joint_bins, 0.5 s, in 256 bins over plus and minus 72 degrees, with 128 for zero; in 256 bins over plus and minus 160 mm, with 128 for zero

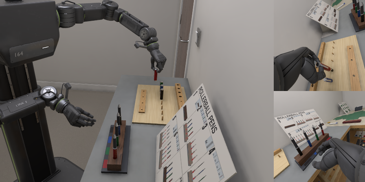R joints 9 22 -71 116 -44 -68 140, 382 50 73, 49 69 -53, 81 -58 0, 26, tips 13 20 104, 20 58 105, 5 59 105, -8 34 55, -18 33 50. L joints 85 95 -103 103 95 -37 -14, 441 464 164, 0 0 -100, -95 31 0, 4, tips 15 -27 91, 15 -50 92, 6 -38 53, -9 -35 47, -18 -35 43. Torso joints 797. Base. Camera 977 -480 616, -51 73 -46, 81 58 2

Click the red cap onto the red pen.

128 128 128 128 128 128 128 82 128 128 128 128 128 128 128 128 128 128 128 128 128 128 128 126 108 135 147 85 117 189 0 128 128 128 128 128 128 128 128 128 128 128 128 128 128 128 128 128 128 128
